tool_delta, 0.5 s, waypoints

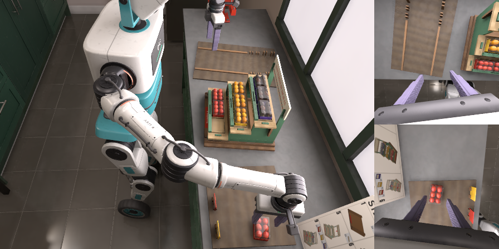R 295 900 297, 0 100 1, -99 -1 12, 63. L 150 787 1121, 0 100 1, 21 0 -98, 86. Base. Camera 1816, 3 79 61, 100 -4 0

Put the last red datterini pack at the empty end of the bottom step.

R504498543501501501500 L500500500 B500500500
